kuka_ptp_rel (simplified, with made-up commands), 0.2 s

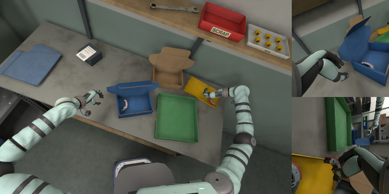R joints 47 67 -23 51 143 -99 -98, 559 -486 939, 54 4 -84, -17 98 -6, 12, tips 13 26 104, 18 51 105, 4 50 105. L joints 73 81 -72 107 106 -30 31, 537 206 1001, 0 -45 -89, -92 34 -17, 24, tips 13 -21 105, 18 -57 105, 3 -58 105. Torso joints 249. Base. Camera 211 107 1757, 39 -19 -90, -13 -98 15

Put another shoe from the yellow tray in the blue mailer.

R: PTP_REL {A1 -0.39, A2 0.30, A3 0.17, A4 0.66, A5 0.11, A6 0.19, A7 0.17}
R: GRIP(0.0)
L: PTP_REL {A1 0.01, A2 0.18, A3 -0.01, A4 0.25, A5 -0.15, A6 0.08, A7 0.15}
